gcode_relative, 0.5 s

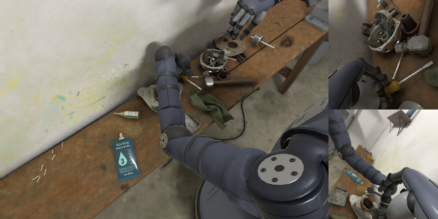R 426 -145 295, 8 49 -87, 19 85 49, 34, tips 15 22 124, 24 71 125, 6 72 126, -10 40 66, -22 39 59. L 588 -59 35, 10 0 -100, -14 99 -2, 16, tips 15 -30 124, 24 -61 126, 7 -62 125, -10 -41 61, -22 -41 55. Base. Camera 137 405 783, 41 -33 -85, -66 -75 -3

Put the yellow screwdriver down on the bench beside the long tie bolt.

T1 G91 G1 X0.0 Y0.0 Z0.0 A0.0 B0.0 C0.0 S34.3
T2 G91 G1 X1.1 Y0.1 Z-16.2 A-0.4 B1.8 C1.3 S1.1
